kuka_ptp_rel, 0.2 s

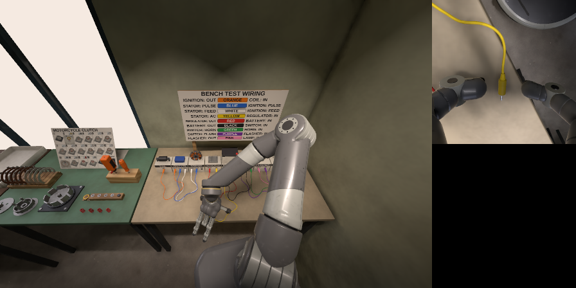R joints 41 60 54 140 -106 51 -62, 371 80 32, -3 2 -100, -74 67 3, 40, tips 0 -33 158, 30 122 159, 0 31 160, -30 123 158. Torso joints 831. Base. Camera 21 138 906, 71 -17 -68, -23 -97 0

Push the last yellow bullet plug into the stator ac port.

PTP_REL {A1 -0.64, A2 0.81, A3 -1.07, A4 -0.41, A5 -1.24, A6 -0.25, A7 0.83}
GRIP(31.0)
SET_thumb({thumb_x 0.0, thumb_y 4.8, thumb_z 0.0})
SET_middle({middle_x 0.0, middle_y -4.9, middle_z -0.1})
